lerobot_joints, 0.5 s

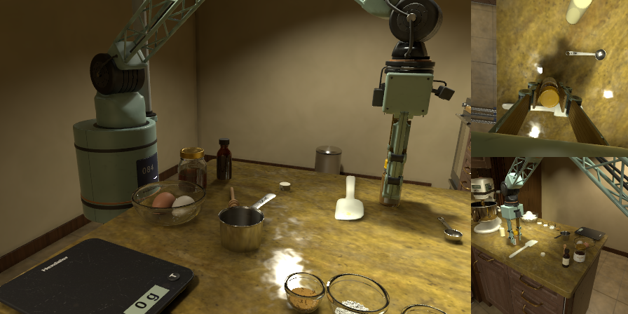R joints 13 50 76 0 54 -13, 939 -206 50, 0 0 -100, 0 -100 0, 42. Torso joints 143. Camera 890 -1008 321, -36 89 -28, 93 38 1
{"j1.pos": 12.7, "j2.pos": 50.2, "j3.pos": 76.3, "j4.pos": -0.1, "j5.pos": 53.6, "j6.pos": -12.8, "grip.pos": 24, "t1.pos": 142.9}

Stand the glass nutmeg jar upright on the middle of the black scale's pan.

{"j1.pos": 12.7, "j2.pos": 49.5, "j3.pos": 75.9, "j4.pos": -0.1, "j5.pos": 54.6, "j6.pos": -12.8, "grip.pos": 16, "t1.pos": 142.9}
